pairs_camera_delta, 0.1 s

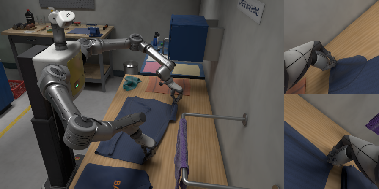R 33 329 1206, -1 86 51, 97 14 -22, 0, tips 17 41 135, 24 54 136, 9 55 137, -11 51 132. L 239 48 1568, 0 86 51, -97 -13 22, 0, tips 18 -47 134, 26 -53 135, 3 -51 135, -11 -51 131. Base. Camera 1749, 1 -86 -51

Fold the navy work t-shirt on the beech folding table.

R: position x=-9 y=-8 z=-2 rotation rx=+0.0 ry=-0.1 rz=+0.1 grip=+1 thumb thumb_x=+5 thumb_y=+37 thumb_z=-18 index index_x=-3 index_y=-19 index_z=-10 middle middle_x=-4 middle_y=-13 middle_z=-7 ring ring_x=+0 ring_y=+1 ring_z=+0 | L: position x=-22 y=-21 z=-6 rotation rx=+0.0 ry=-0.2 rz=+0.4 thumb thumb_x=+4 thumb_y=-33 thumb_z=-17 index index_x=-7 index_y=+21 index_z=-10 middle middle_x=+3 middle_y=+11 middle_z=-6 ring ring_x=+0 ring_y=-1 ring_z=+0
